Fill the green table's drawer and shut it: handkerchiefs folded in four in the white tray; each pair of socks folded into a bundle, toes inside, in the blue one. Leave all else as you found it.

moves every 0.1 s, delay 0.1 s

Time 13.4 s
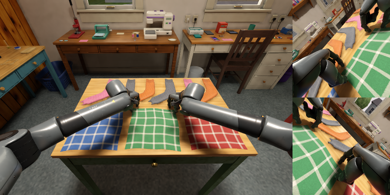C541 R538635385500600500470500595016t517524624i526569625m506544575r487540567e605574294 L484636388500600500461500408016t517476624i526431625m506456575r487460567e417581295 E495541

R500505499 L500505500
hold
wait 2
Rt501499500
Rt501504500i500497500 L500501500t500496500i500503500
R500503500t501505500i500495500 L500502500t500494500i499505500
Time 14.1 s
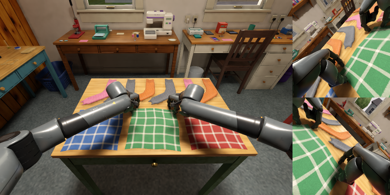C541 R538636386500600501470500595016t516524623i526569625m506544575r487540567e605575294 L484637388500600500461500408016t517476624i526431625m506456575r487460567e418581295 E495541

R500502500i500495500 Lt500494500i499505500
Rt500505500i499495500 L500503501t500495500i499506500
Rt500504500i499495500 Lt500495500i499506500
Rt500504500i499494500 Lt500495500i499506500
Rt500505500i499494500 Lt500494500i499506500
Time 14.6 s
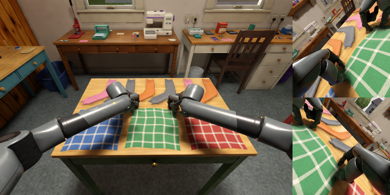C541 R538636386500600501470500595006t517530624i525561625m506544575r487540567e605575295 L484637388500600500461500408005t516470624i525439625m506456575r487460567e418581296 E495541

Rt500505500i499494500 Lt501494500i500506500
Rt500505500i499494500 Lt501494500i500507500
Rt500505500i499493500 Lt500493499i499507499
Rt500505500i499493499 Lt500493499i499508498
Rt500505500i499493498 Lt500493499
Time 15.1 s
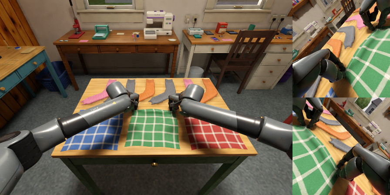C541 R538636386500600501470499595000t516536624i524553626m506544575r487540567e605575295 L484637388500600500461500408000t516462624i524448625m506456575r487460567e418581296 E495541

R501502500t501506500
Rt501507500 Lt501494500
Rt501504499 Lt501494500
Rt502518493i498482492m500500499r500500499 Lt501491497i499509497
Rt504532485i497469482m500500497r500500497 Lt504476490i498524488m500500497r500500498
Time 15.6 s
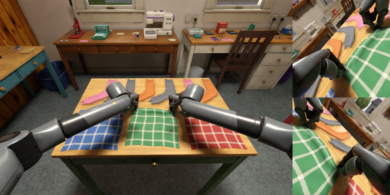C541 R538636385500600501470499595000t516538625i524551625m506544575r487540567e605575295 L485637388500600500461500408000t516459625i524449625m506456575r487460567e418581296 E495541

Rt507541478i497462474 Lt506464480i497536477r500500497
Rt508534480m500500497r500500497 Lt508462478i497538474m500500497
Rt509527484i498476481m500500497r500500497 Lt510465480m500500497r500500497
Rt510524486i499479483m500500497r500500497 Lt510473484i498524481m500500497r500500497
Rt510523487m500500497r500500497 Lt510474485m500500497r500500497
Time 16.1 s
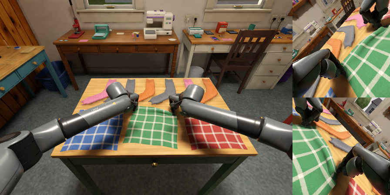C541 R538636385500600500470500595000t511553618i522535618m506546571r487540562e605575294 L484638388500600500461500408000t512447619i523464619m506455571r487460563e418581295 E495541

Rm500500497r500500497 Li498522482m500500497r500500497
Ri499480484m500500497 Lm500500497r500500497
Rm500500497r500501498 Lt505511505i501485507m500502499r500499499
Rm500500497r500501498 Lt505511504i501484507m500503500r500500503
Rm500500497 Lt505511503m500503502r500500505
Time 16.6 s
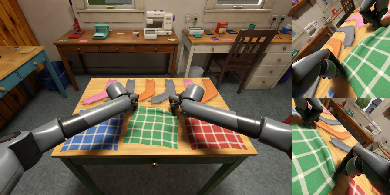C541 R538636385500600501470500595000t511554618i522534618m506547569r487541558e605575294 L484638388500600500461500408000t512450621i523459621m506454570r487459559e418581295 E495541

Rr500501499 Lt508479489i498522486m500501498r500499500
Rr500501499 Lt510469482i498530477m500500497r500499497
Rr500501499 Li498527479m500500497r500500497
Lt510473485i498522482m500500497r500499497
Lt510476486i499516487m500501498r500499499
Lm500501498r500499499
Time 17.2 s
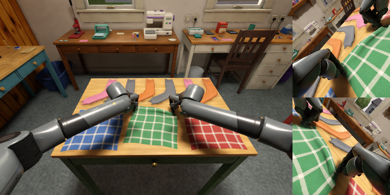C541 R538636385500600501470500595000t511554618i522534617m506548568r486543556e605575294 L484638388500600500461500408000t511446618i522466617m506453569r487458558e418581295 E495541

Lm500501498r500500499
Lt509481489i499513490m500500497r500499498
Lt507488494i499506496m500500497r500499498
Lt506496498i500499501m500500497r500499498
Lt505504501i501493504m500500497r500499498
Lt504511504i501487506r500499498
Lt503509504i501488504m500502499r500500501
